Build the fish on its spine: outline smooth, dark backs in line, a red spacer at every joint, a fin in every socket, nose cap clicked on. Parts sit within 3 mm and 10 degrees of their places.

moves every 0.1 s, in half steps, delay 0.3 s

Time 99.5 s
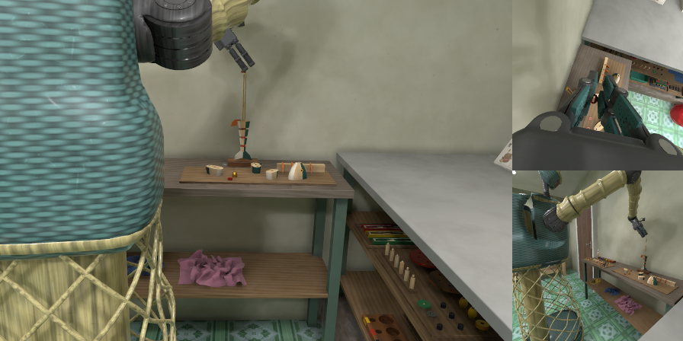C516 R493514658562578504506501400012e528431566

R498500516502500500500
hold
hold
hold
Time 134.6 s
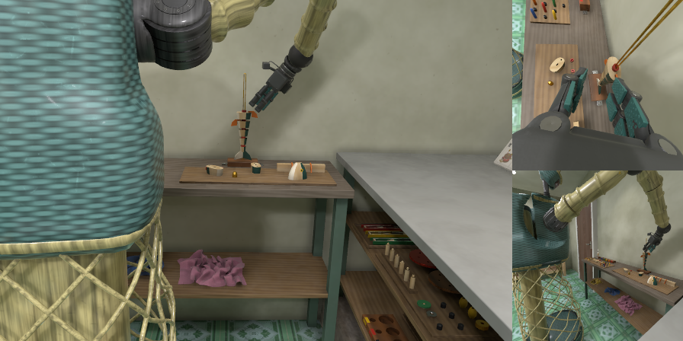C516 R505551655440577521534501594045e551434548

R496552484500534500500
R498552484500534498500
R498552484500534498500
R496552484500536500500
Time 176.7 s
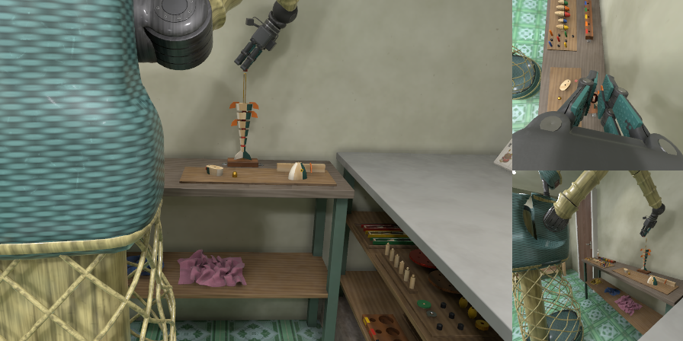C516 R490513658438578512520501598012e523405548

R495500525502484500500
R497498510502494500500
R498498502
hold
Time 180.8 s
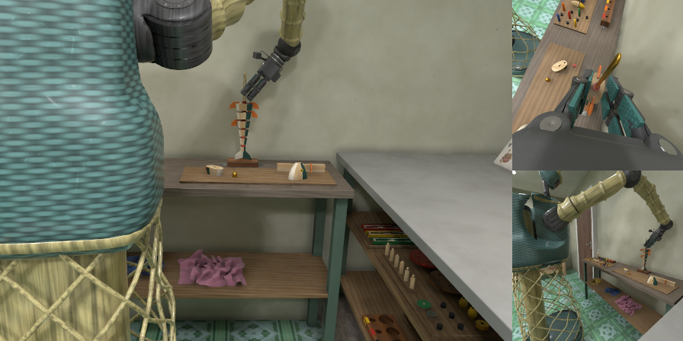C516 R495542669437577496496501600026e525434570

R472522417500520500507
R458536417500522500500e524458451
R451548427500524500500e516470464
R449560442500524500500
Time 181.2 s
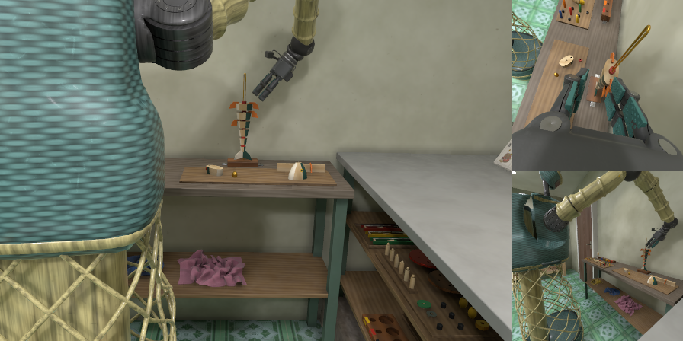C516 R505542660437578502505501600041e532428561

R444570454500522500500
R443576465498522500500
R442578471498522500503
R442580473500522500500
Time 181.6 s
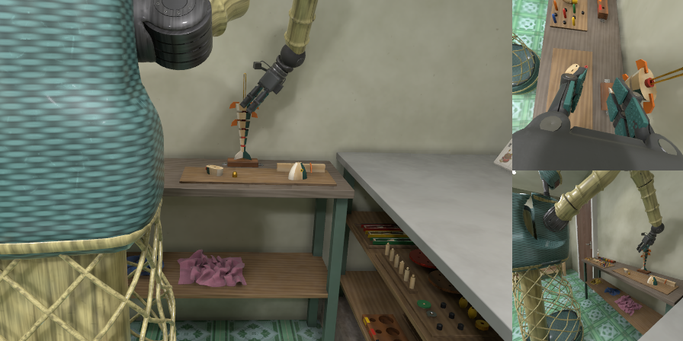C516 R495552644438577514523501597047e537422552

R442580473502522500500
R442580473500524500500
R444578473500522500500
R449570476502520500500
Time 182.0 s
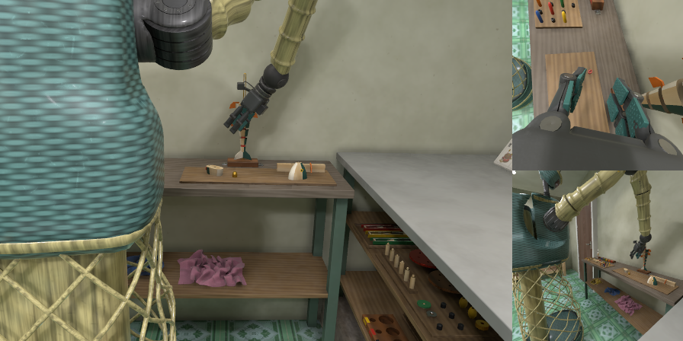C516 R482570637441578523539502592050e541430555

R457560479502518500500
R470542484500512500500
R481526490500508500500
R488512497
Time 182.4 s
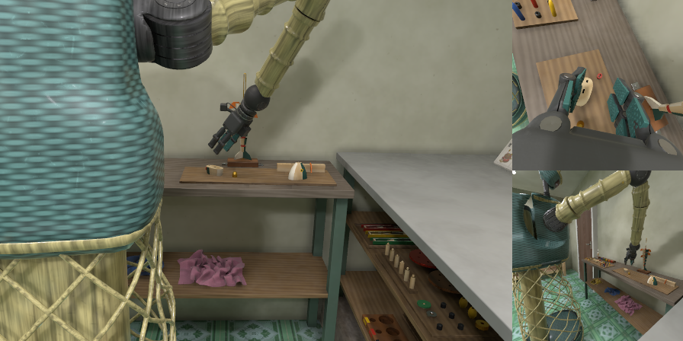C516 R470587631446578533554501584050e549447558

hold
hold
R500500498
hold
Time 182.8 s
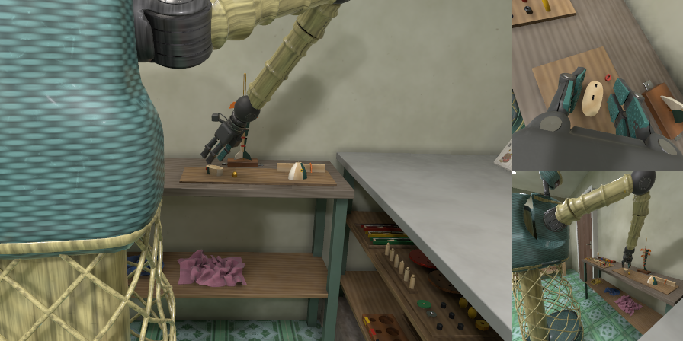C516 R466594629449578536559501580050e553456558

hold
R500516500
R500532500
R500534500
R500526500
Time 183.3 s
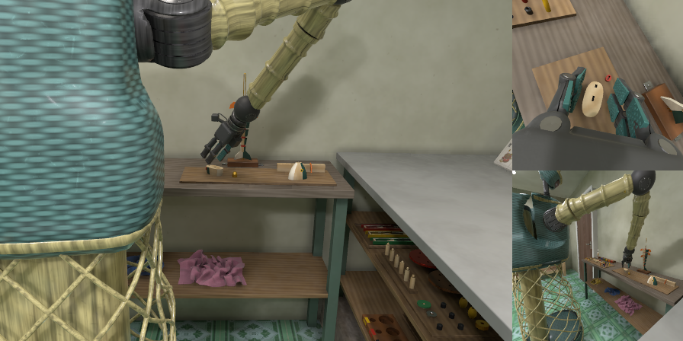C516 R465594629449578537559501581050e553456558

R500514500
hold
hold
R498500498500500500460
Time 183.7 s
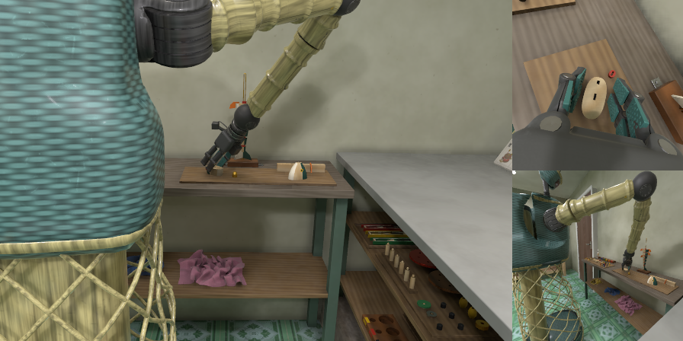C516 R466601629449578536559501581050e554463559

R498500498500500500460
R498500498500500500460
R498498500500500500464
hold
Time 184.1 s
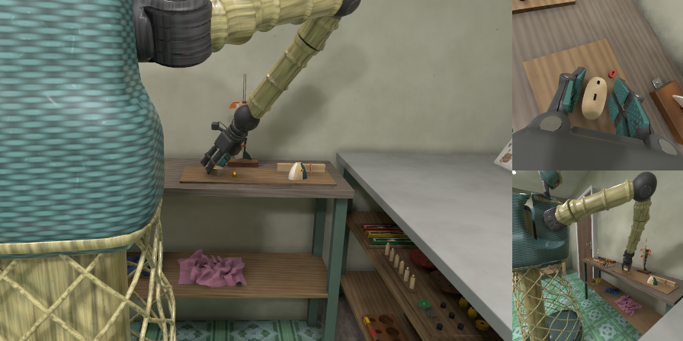C516 R466601629449578536559501581045e554464559

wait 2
R500478500500502500500
R502454502500504500500
R505440505500516500500
R507436511500528500500e518470468
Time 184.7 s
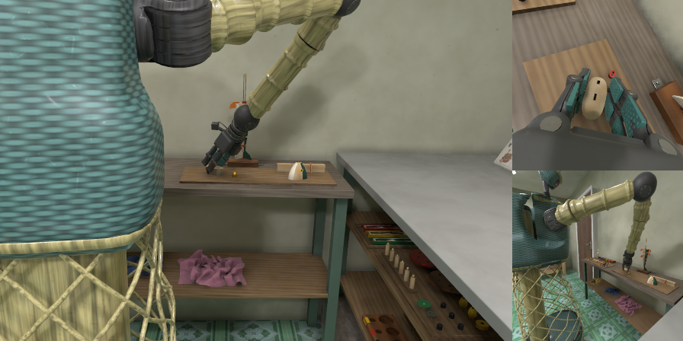C516 R465601629449578536559501581036e554464559

R512438517500534500500e524484465
R514444518500536500500
R514448518500536500500
R512448517502536498500
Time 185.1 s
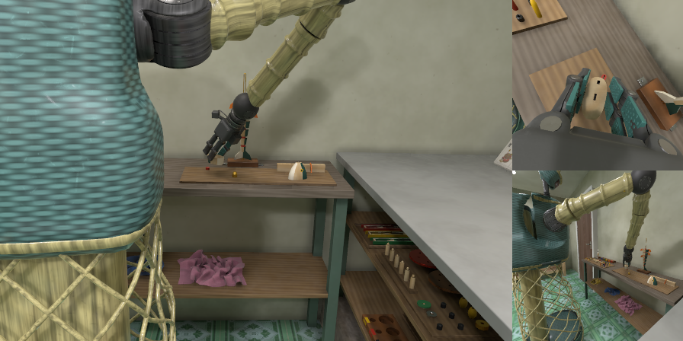C516 R467589630454578542569501573036e556456554

R512448517502538498500
R512448517500538500500
R514450516500536500500e505490489
R512446517500536500500e501490492
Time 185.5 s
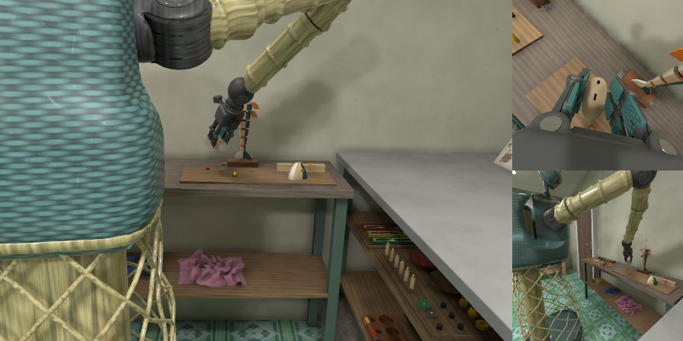C516 R470578634467578553586501551036e560454548

R514448516500538500500
R514448516500538500500
R512446517502536498500
R510448515500536498500
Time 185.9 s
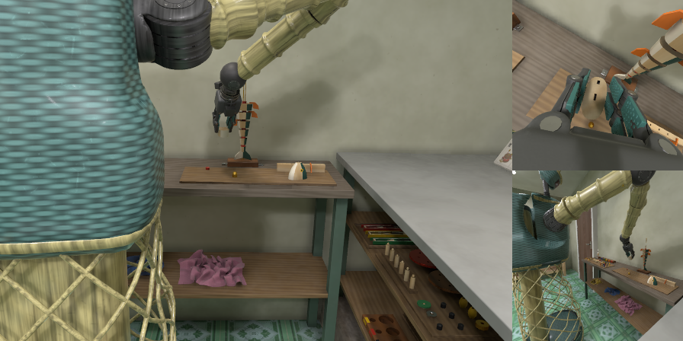C516 R473566638483578560597501525036e562451546

R512450515500538500500e479472511
R512448517500538500500e479474511
R512448517500536498500
R512448517500536498500
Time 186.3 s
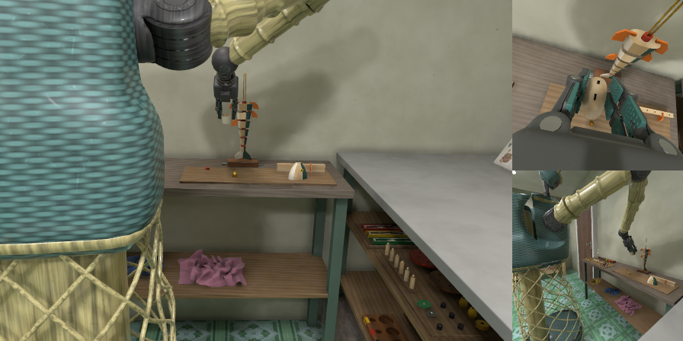C516 R477555641501578563600501497036e558445547

R512446515500538500500
R514448514500538500500
R514448514500536498500
R512448517500536498500e469474514
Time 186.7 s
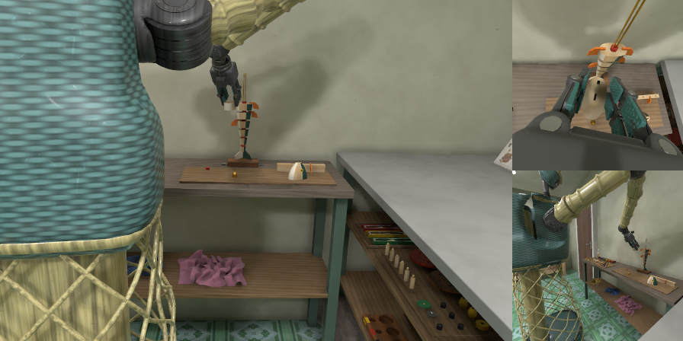C516 R480545644517578560596501472036e552438549

R512448519502538500500
R512452519502538500500
R513452521500536498500
R513454523500536498500
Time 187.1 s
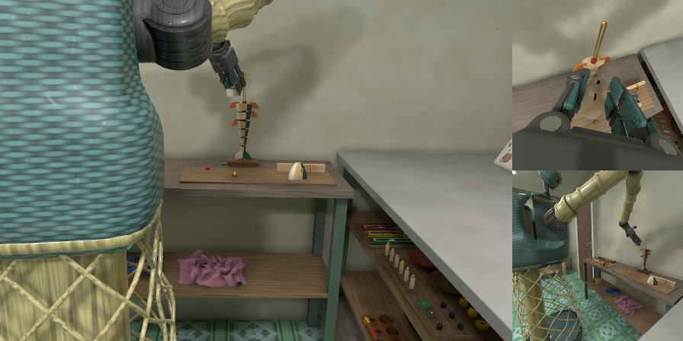C516 R483532648535578552583500444036e546432551

R511456525500536500500
R511456527500536500500
R512456529500538500500
R512458529500538500500
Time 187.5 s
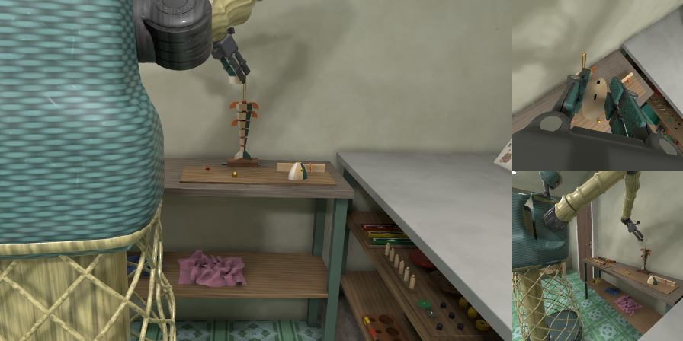C516 R486521653549578540563501422036e538426555

R512460531500536498500
R512460533502536498500
R512462535502534500500
R510466533500532500500
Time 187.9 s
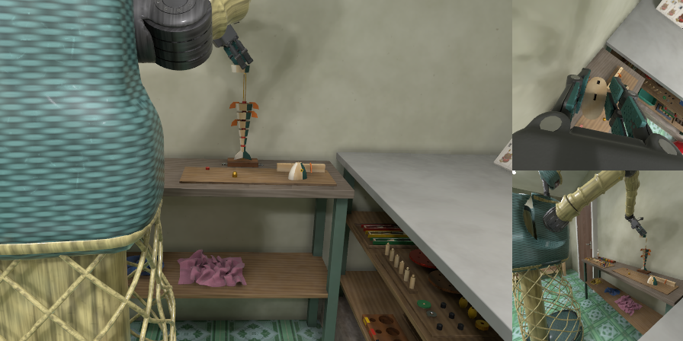C516 R489512659557578524539501408036e529423560

R509474525500526500500
R504482516502516498500
R501492508502508498500
R500496502500502500500
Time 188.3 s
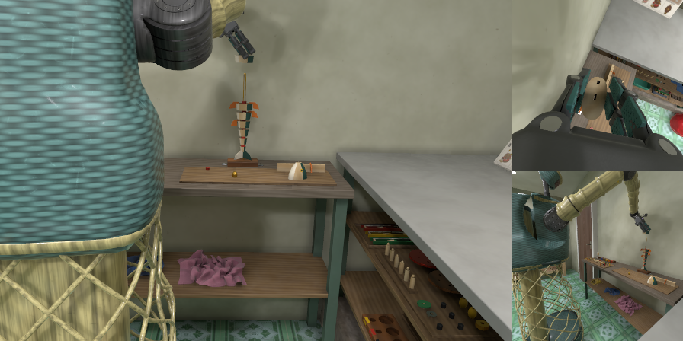C516 R492504667562578508513500401036e520423566

hold
hold
hold
hold
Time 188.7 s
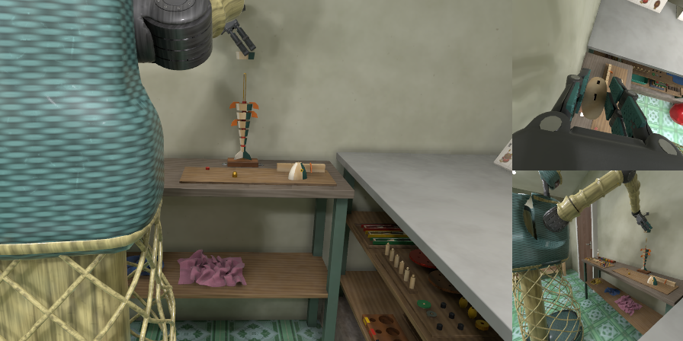C516 R493501669563578503505501400036e516424568

R498514498
R498530500
R500540500
R498540500
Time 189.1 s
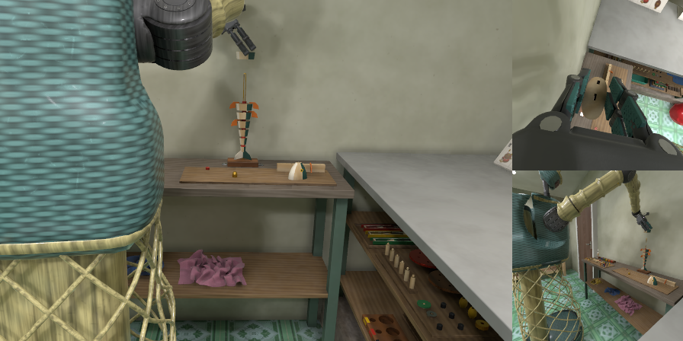C516 R493502669563578504505501400036e517424568

R498538498
R498532498
R500524500
R500516500
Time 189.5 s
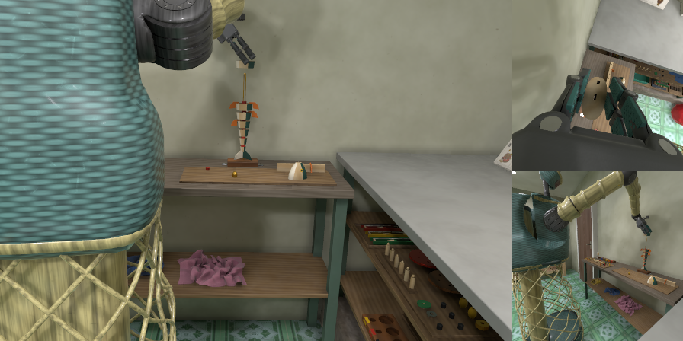C516 R493510669563578504505501400036e517427570

R500508500
hold
R498498498
hold
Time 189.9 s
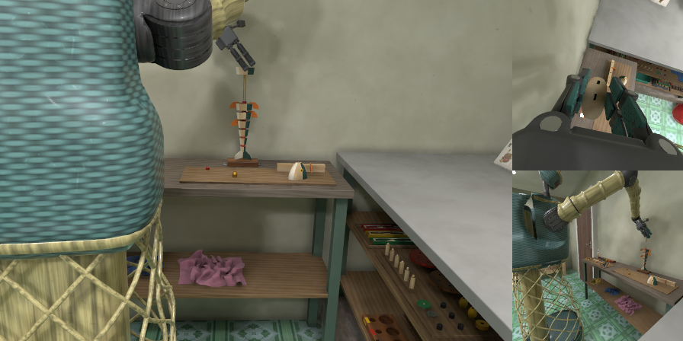C516 R493515669563578504505501400036e517429572

R498502500
R498520500
R500540500
R500564500
R498578498
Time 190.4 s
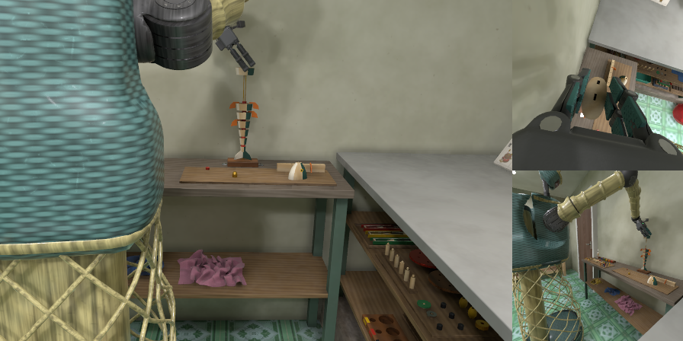C516 R493516669563578504505501400036e517429572

R498576498e504540520
R498564498e504536518
R500546498e499522512
R498528498500500502513
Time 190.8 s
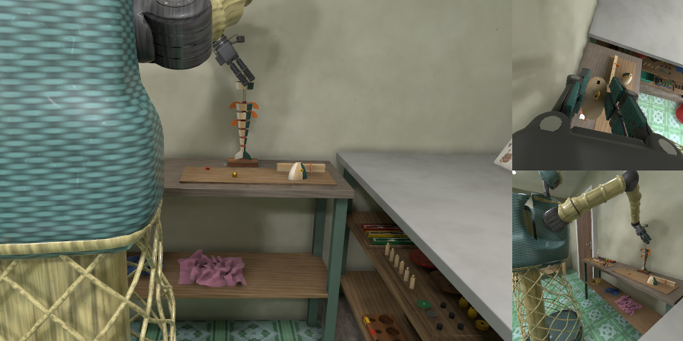C516 R493531669563578503505501400036e516435575

R498510500
hold
hold
R498500498
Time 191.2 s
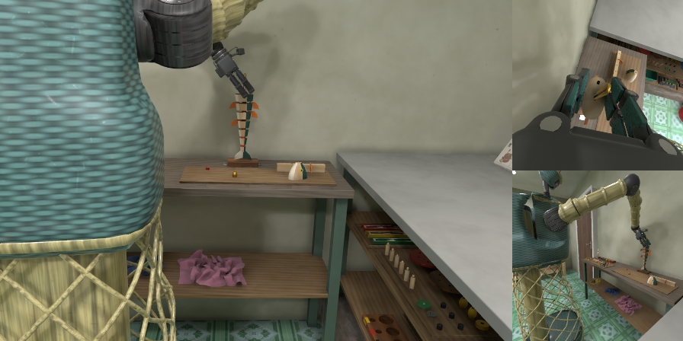C516 R493540669562578503505501400044e516440578

hold
hold
hold
R478492499
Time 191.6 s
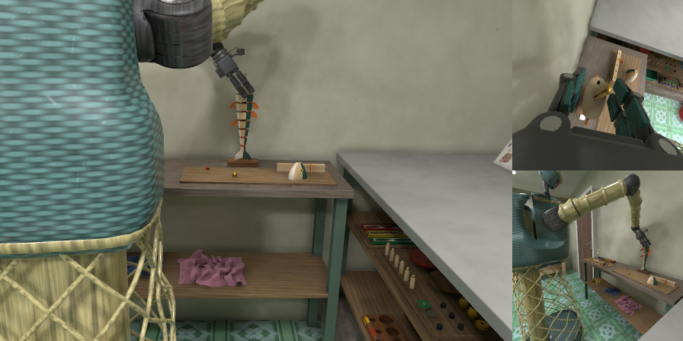C516 R493540669562578503505501400049e516441578

R453484496
R428478491500498498500
R417476484500494498490
R437486463500486500500
R473498441500478500480
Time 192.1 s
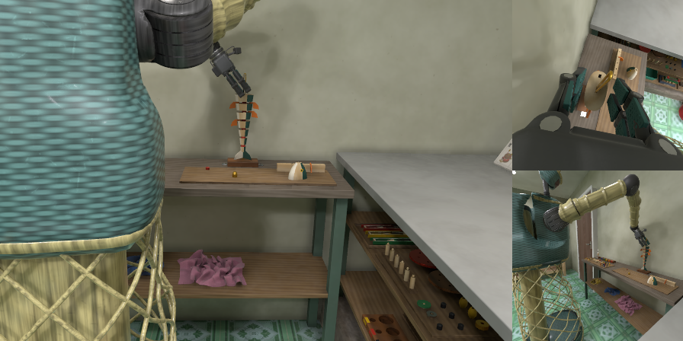C516 R488539669562578503505501400049e514440579

R509510424500470498500
R530518420500466498490
R539526427500464498500
R545530438500462498495
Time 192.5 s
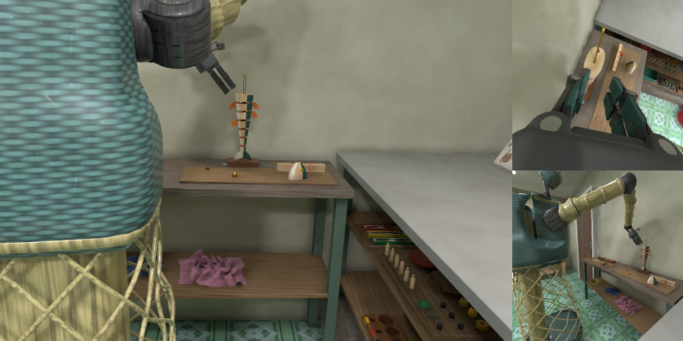C516 R475536661562578510515501401029e511434578

R557538453500464500500e584512449
R568542465500464500500e588524447
R574550481500464498500e584530449
R578552493502464498500
